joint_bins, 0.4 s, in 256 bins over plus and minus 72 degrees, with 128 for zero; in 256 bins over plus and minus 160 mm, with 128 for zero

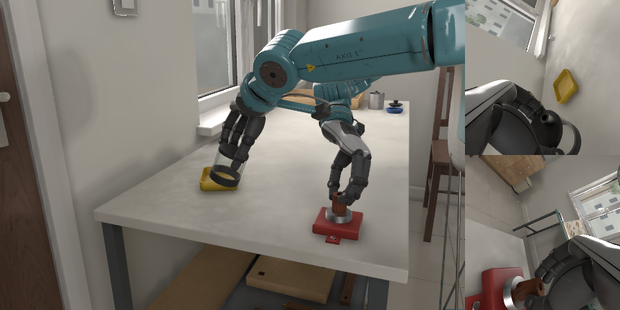R joints 68 14 -76 91 72 -43 -46, 471 127 65, 31 30 -90, -27 94 22, 28, tips 15 26 124, 21 68 124, 4 70 125. L joints 98 33 -97 73 115 -35 -60, 663 104 142, 36 -9 -93, -18 97 -16, 49, tips 15 -14 124, 21 -79 125, 4 -78 126. Torso joints 228. Base. Camera 659 758 350, 1 -95 -30, -100 1 -4

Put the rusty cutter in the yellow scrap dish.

127 128 128 127 128 129 126 87 128 126 129 128 131 129 128 128 128 128 128 128 128 128 128 128 90 128 128 128 128 128 128 128 128 128 128 128 128 128
